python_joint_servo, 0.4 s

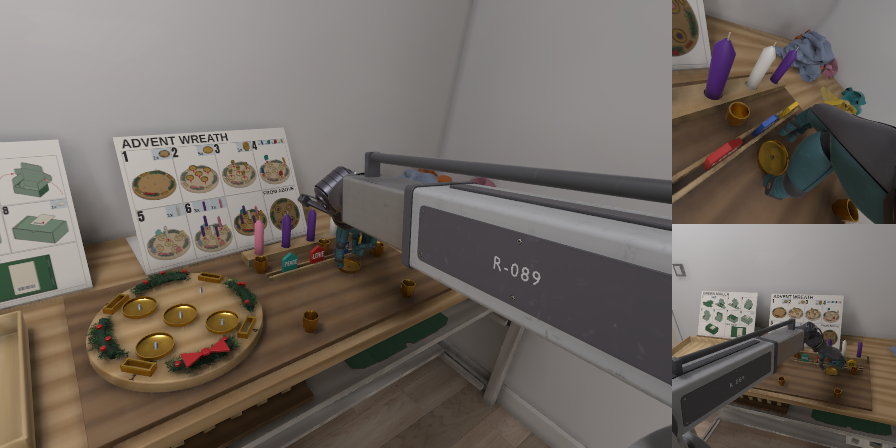R joints 10 77 167 -36 -59 71, 730 -202 45, 1 0 -100, 39 -92 0, 61, tips 15 10 122, 24 85 123, 6 85 123, -9 32 78, -18 32 70. Torso joints 693. Base. Camera 126 280 493, 73 -53 -43, -54 -84 10
arm.servo_j([0.169, 1.338, 0.167, -0.623, -1.037, 1.241])
arm.gripper.move(0.061)
arm.move_thumb(0.015, 0.010, 0.122)
arm.move_index(0.024, 0.085, 0.123)
arm.move_middle(0.006, 0.085, 0.123)
arm.move_ring(-0.009, 0.032, 0.078)
arm.move_little(-0.018, 0.032, 0.070)
torso.move(0.693)
base.move(0.000, 0.000, 0.000)

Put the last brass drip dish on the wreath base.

arm.servo_j([0.170, 1.333, 0.168, -0.625, -1.033, 1.245])
arm.move_index(0.024, 0.086, 0.123)
arm.move_middle(0.006, 0.086, 0.123)
arm.move_little(-0.018, 0.032, 0.069)
